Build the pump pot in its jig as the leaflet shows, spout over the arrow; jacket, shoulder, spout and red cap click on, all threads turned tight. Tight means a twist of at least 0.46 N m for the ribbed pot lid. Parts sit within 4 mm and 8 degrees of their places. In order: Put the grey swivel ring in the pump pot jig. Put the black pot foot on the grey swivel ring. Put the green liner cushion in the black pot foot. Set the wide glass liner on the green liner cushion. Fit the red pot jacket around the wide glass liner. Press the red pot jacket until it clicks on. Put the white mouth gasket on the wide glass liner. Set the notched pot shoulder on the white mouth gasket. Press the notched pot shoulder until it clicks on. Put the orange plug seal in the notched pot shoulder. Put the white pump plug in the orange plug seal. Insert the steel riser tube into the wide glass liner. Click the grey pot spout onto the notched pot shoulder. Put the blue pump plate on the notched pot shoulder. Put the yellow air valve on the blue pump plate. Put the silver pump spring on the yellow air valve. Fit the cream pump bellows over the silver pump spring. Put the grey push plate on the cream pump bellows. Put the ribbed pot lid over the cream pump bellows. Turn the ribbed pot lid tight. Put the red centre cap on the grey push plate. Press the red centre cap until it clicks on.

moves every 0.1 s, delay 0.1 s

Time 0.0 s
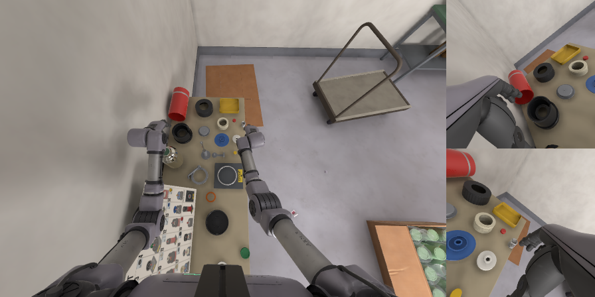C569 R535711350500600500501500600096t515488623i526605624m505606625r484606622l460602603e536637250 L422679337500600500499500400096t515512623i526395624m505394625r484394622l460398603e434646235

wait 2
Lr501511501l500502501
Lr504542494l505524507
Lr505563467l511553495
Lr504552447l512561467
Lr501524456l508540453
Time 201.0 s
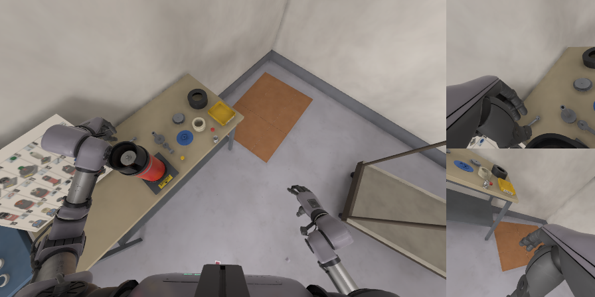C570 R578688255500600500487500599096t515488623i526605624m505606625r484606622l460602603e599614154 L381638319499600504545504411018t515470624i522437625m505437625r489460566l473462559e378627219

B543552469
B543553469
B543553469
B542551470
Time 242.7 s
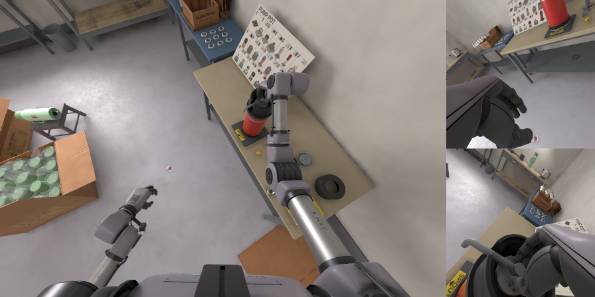C570 R548651367500600500460500592025t515526624i522566626m505566625r488541557l473539552e547622269 L414688256500600500481500402026t515474624i522433625m505432625r489460566l473462560e390615157

Rr500499506l500499505
Rt500501500r500500505l500499504
R500499500r500500503
R500494500
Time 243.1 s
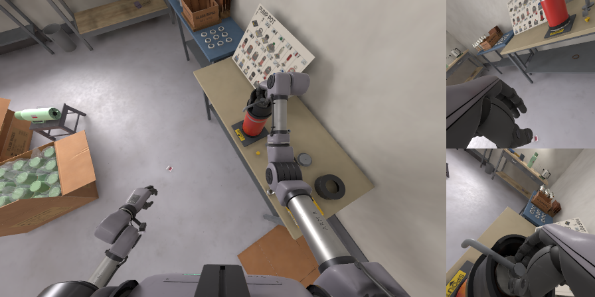C570 R548651367500600500460500592029t515525624i522569626m505569625r489540565l473538558e547622269 L414688256500600500481500402026t515474624i522433625m505432625r489460566l473462560e390615157

R500488500l500500501
R500480500
R500476500
R500478501
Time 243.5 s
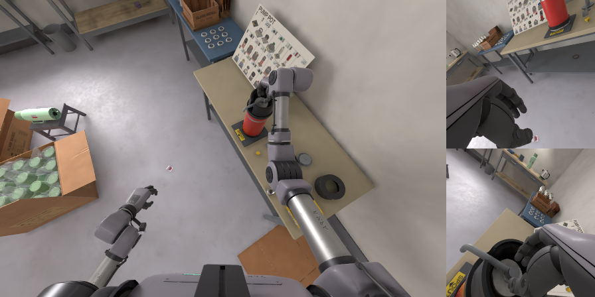C570 R548645367500600500460500592029t515525624i522569626m505568625r489540566l473538559e547621270 L414688256500600500481500402026t515474624i522433625m505432625r489460566l473462560e390615157

R500483501
R500492500
R500497500
hold
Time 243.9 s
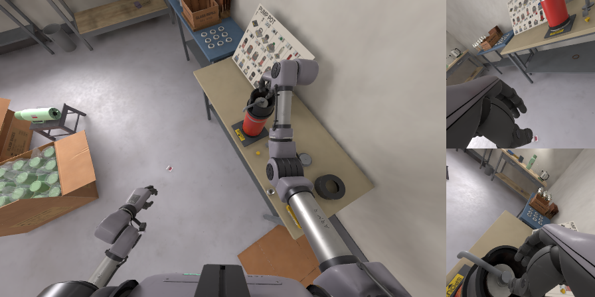C570 R548639367500600500460500592029t515525624i522569626m505568625r489540566l473538560e547618272 L414688256500600500481500402026t515474624i522433625m505432625r489460566l473462560e390615157

hold
R508500490500502500500t500502500i500498500m500499500
R516500479500503500500t500506499i500496499m500497499r500500499l500500499
R525501467500505500500t500501500i500498500m500499500r500499500l500499500
R531501460500506500500i500501500r500499500l500500501
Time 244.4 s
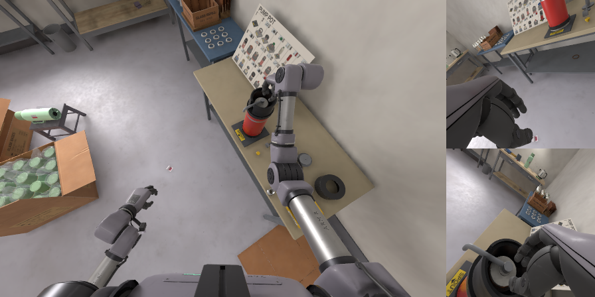C570 R552639361500600500463500593023t515528624i522566625m505567625r489540566l473538559e548622269 L414688256500600500481500402026t515474624i522433625m505432625r489460566l473462560e390615157

R533505457499506500500i500502500r500500501l500500501
R532510459499506500500
R528518464499507500500
R525526468499507500500
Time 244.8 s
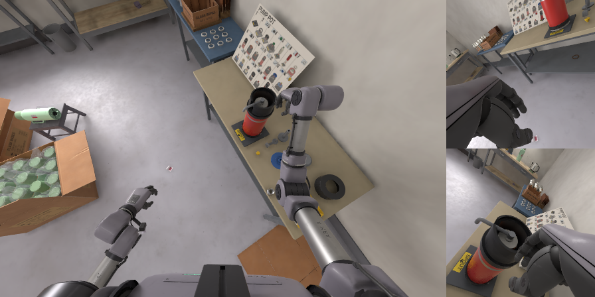C570 R565641344500600501472499596026t515526624i522568625m505567625r489540566l473537560e557634257 L414688256500600500481500402026t515474624i522433625m505432625r489460566l473462560e390615157

R522535472499506500500
R519542475500506500500
R517547478500507500500
R515549480500507500500
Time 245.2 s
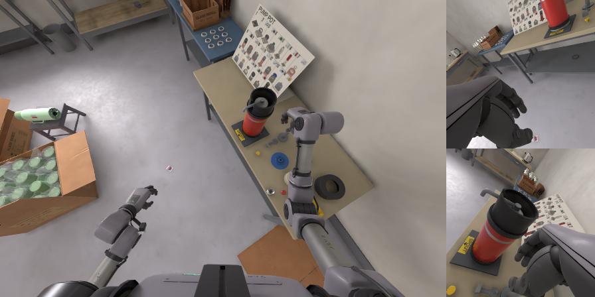C570 R574657332500600500482500598026t515526624i522568625m505567625r489540567l473537560e566643240 L414688256500600500481500402026t515474624i522433625m505432625r489460566l473462560e390615157

R515551480500507500500 L500500500
R515551480500506500500
R516551480500506500500
R516551480500507500500
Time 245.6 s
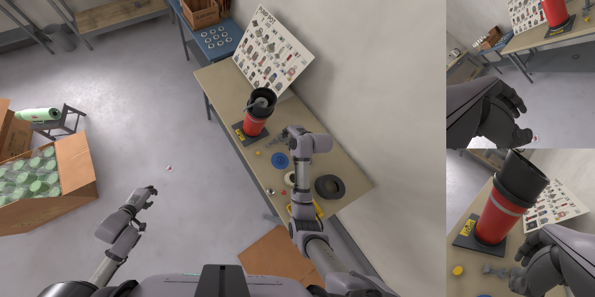C570 R581679324500600500491500600026t515526624i522568625m505567625r489540567l473537560e570648225 L414688256500600500481500402026t515474624i522433625m505432625r489460566l473462560e390615157

R515550480500507500500
R514550480500506500500
R514550482500506500500
R513550484501506499500
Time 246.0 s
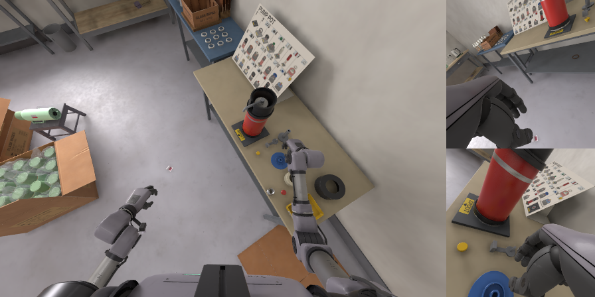C570 R587700315499600499501501600026t515526624i522568625m505567625r489540567l473537560e572650213 L414688256500600500481500402026t515474624i522433625m505432625r489460566l473462560e390615157

R507540490
R501530496500501500500
R500516500
hold
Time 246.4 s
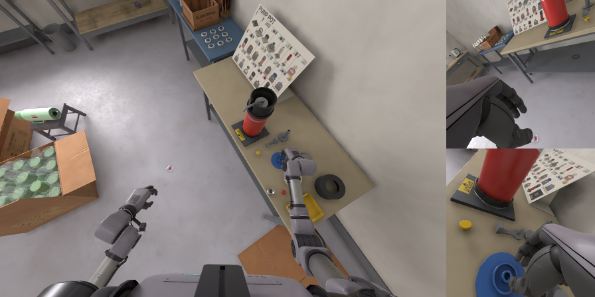C570 R589716312500600500505500600026t515526624i522568625m505567625r489540567l473537560e570651211 L413688256500600500481500402026t515474624i522433625m505432625r489460566l473462560e390615157

hold
hold
hold
R500507501
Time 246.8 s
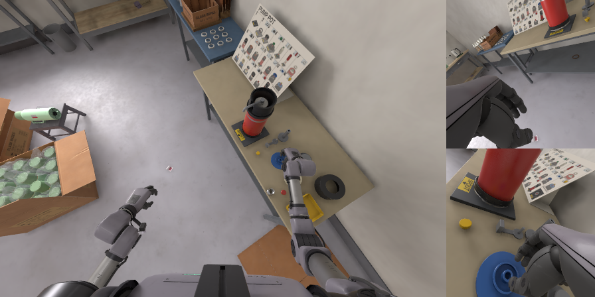C570 R590716311500600500505500600026t515526624i522568625m505567625r489540567l473537560e570651211 L414688256500600500481500402026t515474624i522433625m505432625r489460566l473462560e390615157

R499514502
R499518502
R499517501
R500515500
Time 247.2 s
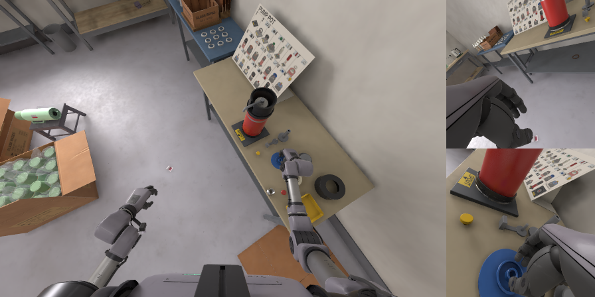C570 R589722312500600500505500600026t515526624i522568625m505567625r489540567l473537560e569651213 L413688256500600500481500402026t515474624i522433625m505432625r489460566l473462560e390615157

R500513500
R500508500
hold
hold
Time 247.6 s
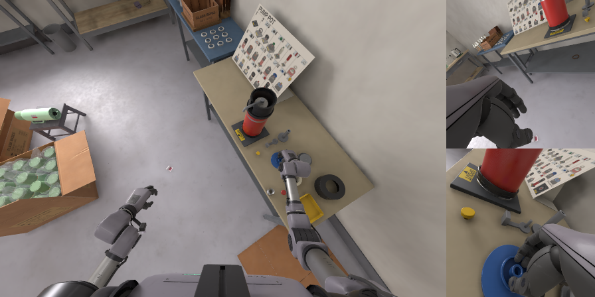C570 R589726312500600500505500600025t515527624i522566625m505566625r489540567l473537560e568651215 L414688256500600500481500402026t515474624i522433625m505432625r489460566l473462560e390615157

Rt500501500i500501501m500500501
Rt500505500i500497501m500496501
hold
Ri500495500m500496500
Rt500498500i499494500m500494500
Rt500502499i500498499m500498499l500500499
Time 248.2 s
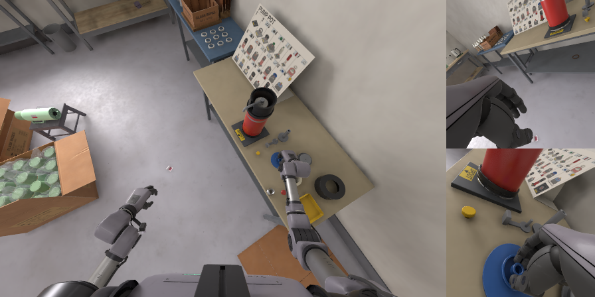C570 R589727312500600500505500600018t515530624i522564626m505563626r489540567l473537560e568651215 L414688256500600500481500402026t515474624i522433625m505432625r489460566l473462560e390615157

Rt501510497i500496498m500497498r500500498l500500498
Rt502519495i500495498m500496497r500500497l500500497
R500500500t502519495i499493498m500494497
Rt502516495m500493497r500500497l500500497
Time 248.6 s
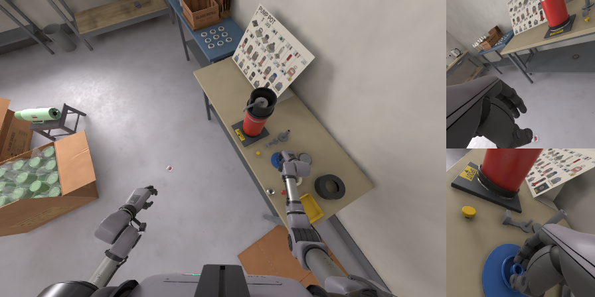C570 R589727312500600500505500600016t515531624i522562625m505561625r489540565l473537558e568651215 L414688256500600500481500402026t515474624i522433625m505432625r489460566l473462560e390615157

Ri499490497m500492497r500500497
Rt501514495l500500498
Rr500500497l500500498
Rt501512496i499492497m500494497l500501498
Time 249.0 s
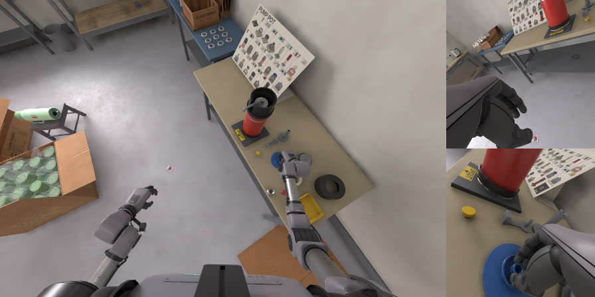C570 R589727312500600500505500600015t515532624i522562625m505561625r489540561l473537555e568651215 L414688256500600500481500402026t515474624i522433625m505432625r489460566l473462560e390615157

Rt501510497i500494498m500495498r500501497l500501498
R500498500r500501497l500501498
R500490500t501511497m500496499l500501498
R500480501r500501498
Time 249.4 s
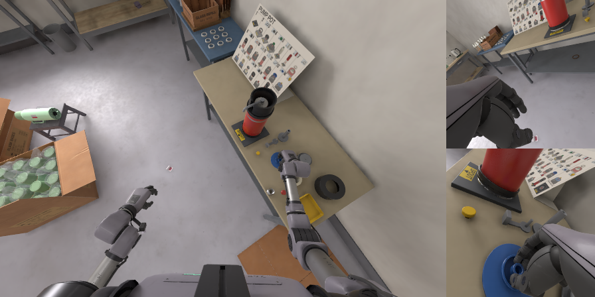C570 R589726312500600500505500600015t515531624i522562625m505561625r488541558l473538553e568651215 L414688256500600500481500402026t515474624i522433625m505432625r489460566l473462560e390615157

R498467503500499500500
R495457506500497500500
R492450511500495500500t501513496i499493498m500494497r500501499l500501499
R489448515500494500500t501514496
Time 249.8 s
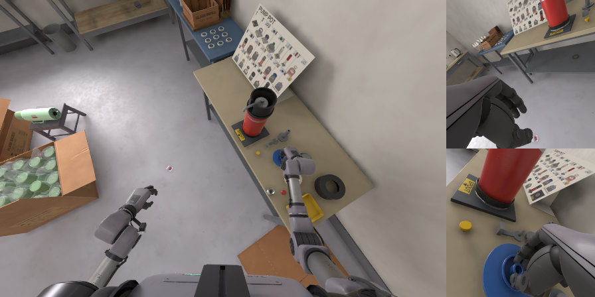C570 R588713313500600500503500600015t515532624i522562625m505561625r488542556l472539551e570651212 L414688256500600500481500402026t515474624i522433625m505432625r489460566l473462560e390615157

R487447518500494500500t501516495i499492498m500493497
R486447518500493500500
R486448518500493500500i499491497
R487448518499493501500t502515495
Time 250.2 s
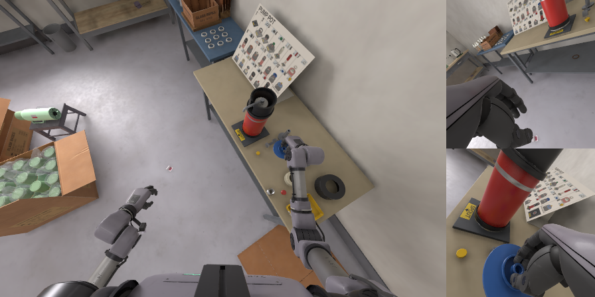C570 R583691320501600500494500600015t515532624i522562625m505561625r488543555l472540551e570650217 L413688256500600500481500402026t515474624i522433625m505432625r489460566l473462560e390615157

R487448518499493501500
R487446518500493500500
R486447518500493500500
R486449517500493500500
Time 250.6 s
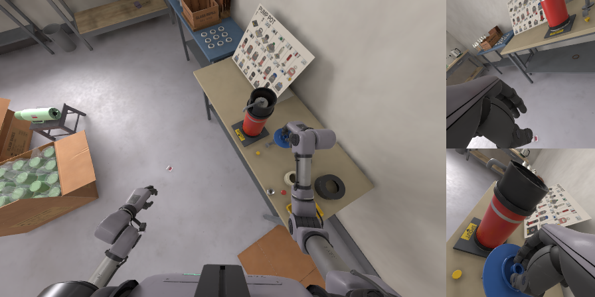C570 R578668328500600500484500599015t515532624i522562625m505561625r488543555l472540551e569647230 L414688256500600500481500402026t515474624i522433625m505432625r489460566l473462560e390615157

R487449518500493500500
R486449519499493500500
R483455522499493501500
R480463526500493501500t501510497i500494498m500495498
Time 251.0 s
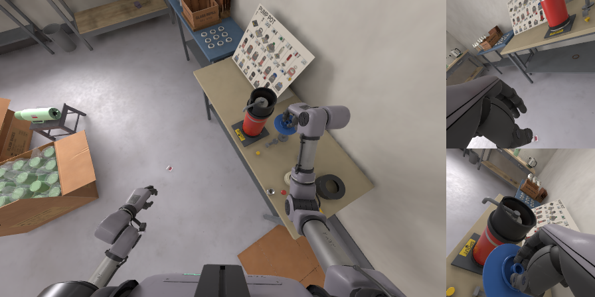C570 R572646335501600500474500596015t515532624i522562625m505561625r488543555l472540551e566640246 L414688256500600500481500402026t515474624i522433625m505432625r489460566l473462560e390615157

R476472531500493500500t502512497i499493498
R474481535500493500500t501510497i500494498
R470489540500493500500
R468496541500494500500t501512496i499493498
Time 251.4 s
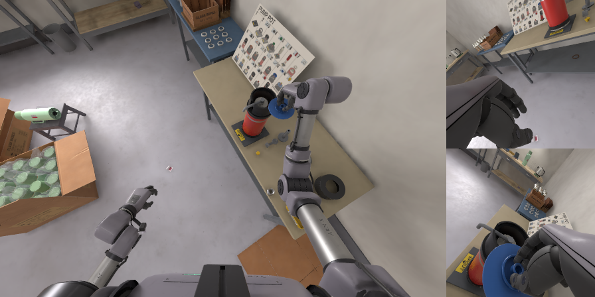C570 R562634348500600499464500593015t515532624i522562625m505561625r488543555l472540551e558629262 L413688256500600500481500402026t515474624i522433625m505432625r489460566l473462560e390615157

R468502541501494500500t501514496i499492498m500494498
R473508536501495500500t502516495m500493497
R484517522501497500500i499491497
R493522509
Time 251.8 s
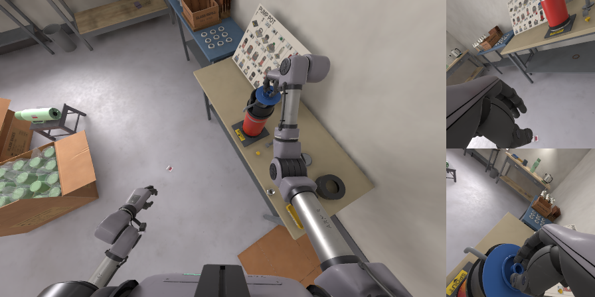C570 R550634365500600499455501589015t515532624i522562625m505561625r488543555l472540551e549617273 L414688256500600500481500402026t515474624i522433625m505432625r489460566l473462560e390615157

R499517500
Rt501513497i499492498m500494498
Rt501510497i500494498m500495498
hold
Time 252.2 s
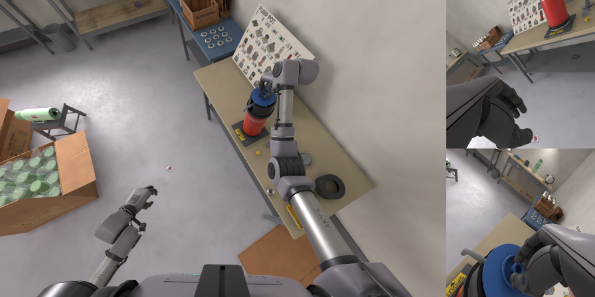C570 R548640368500600500454500589015t515532624i522562625m505561625r488543555l472540551e548618273 L414688256500600500481500402026t515474624i522433625m505432625r489460566l473462560e390615157

hold
R501500500
hold
R501502501
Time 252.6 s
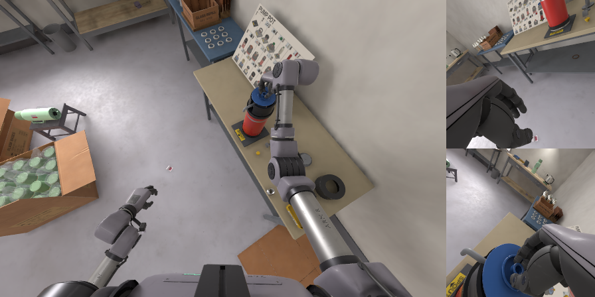C570 R548640367500600500455500589015t515532624i522562625m505561625r488543555l472540551e548618273 L414688256500600500481500402026t515474624i522433625m505432625r489460566l473462560e390615157

R502504501
R503505500
R503506500
R501506500
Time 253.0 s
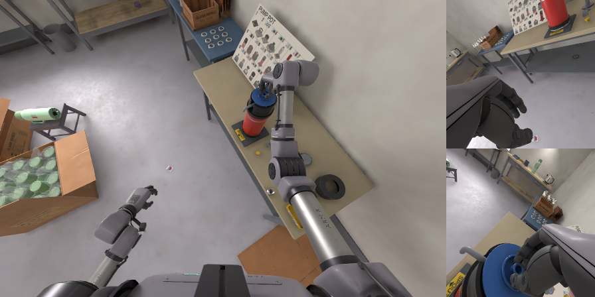C570 R549641368500600500455500589015t515532624i522562625m505561625r488543555l472540551e549618272 L414688256500600500481500402026t515474624i522433625m505432625r489460566l473462560e390615157

R500506500
R500505500
R500506500
R501506500
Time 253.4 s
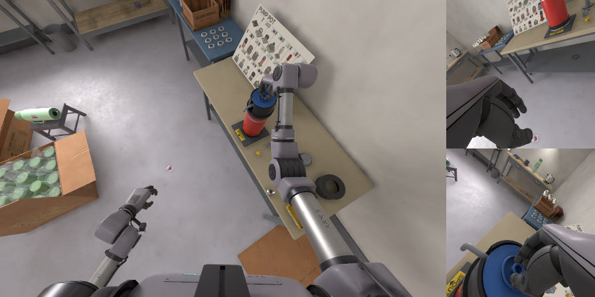C570 R549644368500600500455500589015t515532624i522562625m505561625r488543555l472540551e549619272 L413688256500600500481500402026t515474624i522433625m505432625r489460566l473462560e390615157

R500499500t501514496i499493498
R501499499t501515496
Ri499492498m500495498
Rm500494498
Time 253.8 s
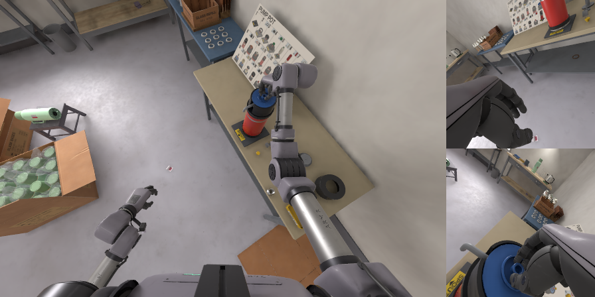C570 R549644368500600500455500589015t515532624i522563625m505561625r488543555l472540551e549619272 L414688256500600500481500402026t515474624i522433625m505432625r489460566l473462560e390615157

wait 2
Rt500509497i500494498m500496498
Rt500503499i500498499m500499499
Rt500499500i500501500m500501500
hold
R500500500t500499500i500501500m500501500
Rt500499500i500501500m500501500
Rt500497500i500503500m500504500
hold
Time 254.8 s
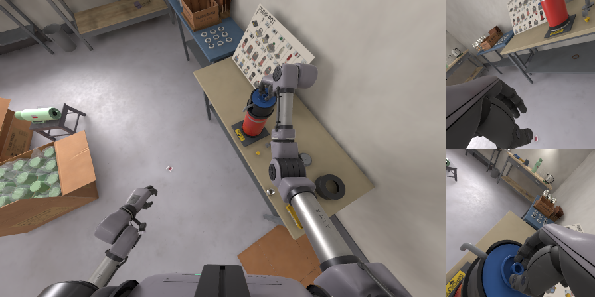C570 R549644368500600500455500589019t515530624i522565626m505563625r488543555l472540551e549619272 L414688256500600500481500402026t515474624i522433625m505432625r489460566l473462560e390615157

Rt500497500m500504500r500500501
Rr500498505l500499504
R500498500r500497506l501497505
R500491500r500497507l501498506
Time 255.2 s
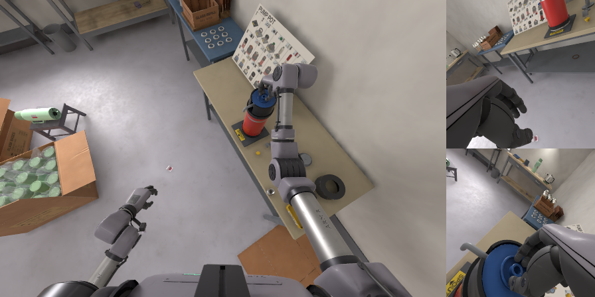C570 R549644368500600500455500589025t515527624i522567626m505567625r488541558l472539552e549619272 L414688256500600500481500402026t515474624i522433625m505432625r489460566l473462560e390615157

R500484500r500499506l500499505
R500481500l500500504
R500483500
R500490500
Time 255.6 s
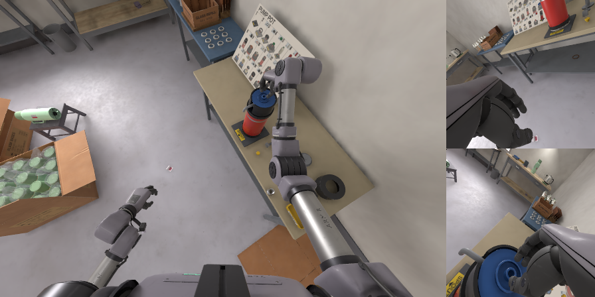C570 R549637368500600500455500589025t515527624i522567626m505567625r489540565l473538559e549617273 L414688256500600500481500402026t515474624i522433625m505432625r489460566l473462560e390615157

Rr500500501
hold
R500500500
R500500498t500497500i500502499m500502500
R502500488t500494500i500505499m500505500
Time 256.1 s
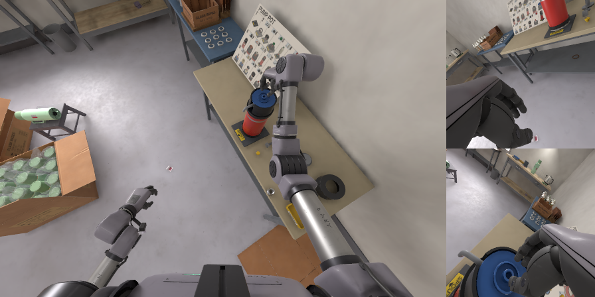C570 R549636368500600500455500589025t515527624i522568626m505567625r489540566l473538559e549616274 L414688256500600500481500402026t515474624i522433625m505432625r489460566l473462560e390615157

R504500475i500505500
R506501461
R508501454
R508505451
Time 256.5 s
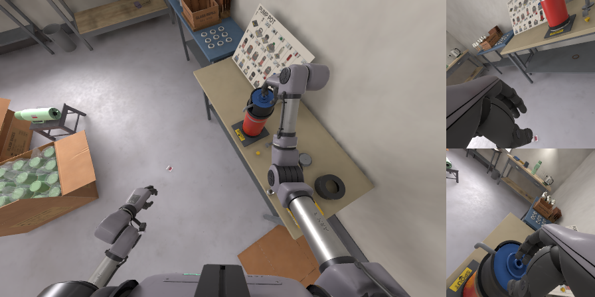C570 R551635355500600501455499589036t515522624i523573625m505572625r489540566l473538559e549624268 L414688256500600500481500402026t515474624i522433625m505432625r489460566l473462560e390615157

R507510456
R506519462
R505528470
R504538477
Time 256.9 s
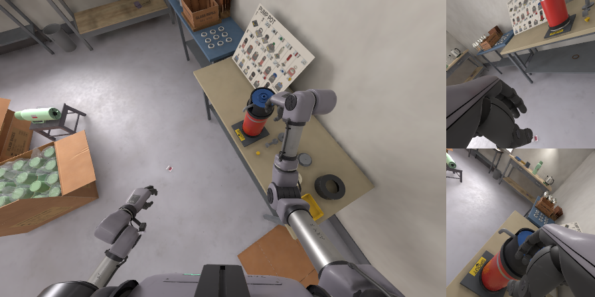C570 R553641338500600501455499589036t515521624i523573625m505572625r489540566l473538559e551636254 L414688256500600500481500402026t515474624i522433625m505432625r489460566l473462560e390615157

R503544484
R502550488
R501551491
R501554491
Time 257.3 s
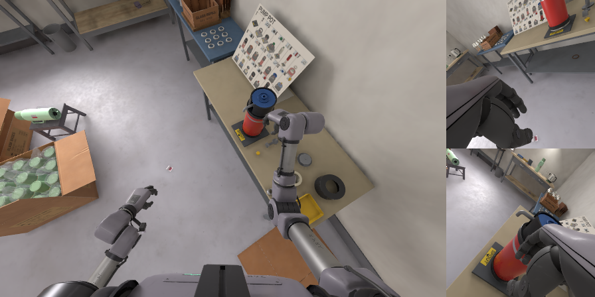C570 R554660331500600500455500589036t515521624i523573625m505572625r489540566l473538559e552644241 L414688256500600500481500402026t515474624i522433625m505432625r489460566l473462560e390615157

R501554492
R501552492
R501553492
R501553492
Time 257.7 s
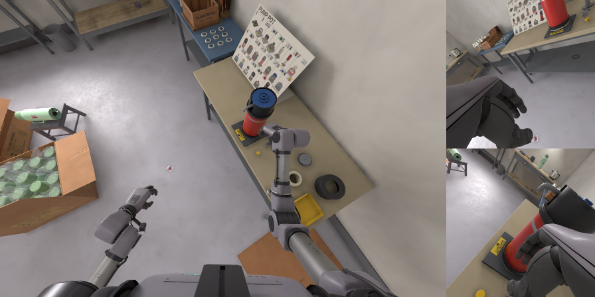C570 R555683328500600499455500589036t515521624i523573625m505572625r489540566l473538559e552648231 L414688256500600500481500402026t515474624i522433625m505432625r489460566l473462560e390615157

R502553492
R501552493
R501549494
R500540496
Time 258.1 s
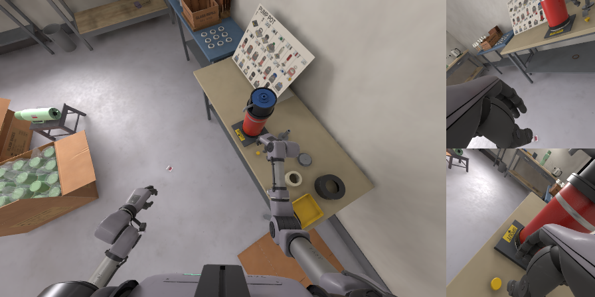C570 R555706324500600499455500589036t515521624i523573625m505572625r489540566l473538559e553650226 L414688256500600500481500402026t515474624i522433625m505432625r489460566l473462560e390615157

R500526499
R500513500
hold
hold
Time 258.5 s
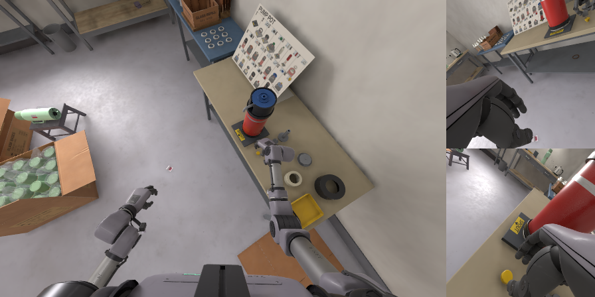C570 R555716324500600500455500589036t515521624i523573625m505572625r489540566l473538559e553650227 L414688256500600500481500402026t515474624i522433625m505432625r489460566l473462560e390615157

hold
R499501500500499500500
R499507501
R499514501
R499517501
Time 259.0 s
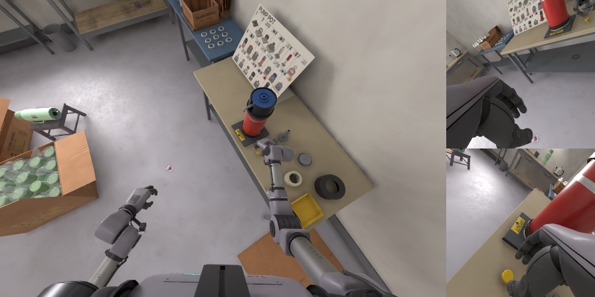C570 R555717324500600500454500589036t515521624i523573625m505572625r489540566l473538559e553650227 L414688256500600500481500402026t515474624i522433625m505432625r489460566l473462560e390615157

R499518500
R500516500
R500514500
R500509500500500499500
